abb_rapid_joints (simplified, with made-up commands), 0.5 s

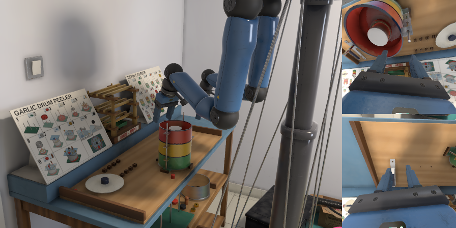R joints 29 -4 104 7 -92 -41, 405 -370 935, 17 4 -98, -20 98 0, 38. L joints -30 0 114 -1 -96 4, 440 10 1027, 28 -14 -95, 44 90 -1, 61. Torso joints 834. Base. Camera -168 1253 1480, 40 -87 -30, -91 -42 3
T_ROB_R: MoveAbsJ [29.5,-4.2,103.6,6.7,-92.0,-40.5], v10, fine, tool0;
T_ROB_R: g_MoveTo 38.1;
T_ROB_L: MoveAbsJ [-30.2,0.3,114.2,-1.0,-95.9,4.2], v10, fine, tool0;
T_ROB_L: g_MoveTo 61.3;
Set_torso [833.7];
Set_base [0.0,0.0,0.0];

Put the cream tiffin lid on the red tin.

T_ROB_L: MoveAbsJ [-10.3,5.3,100.1,1.8,-92.5,-7.0], v300, fine, tool0;
T_ROB_L: g_MoveTo 50.3;
Set_base [-0.1,0.2,0.0];
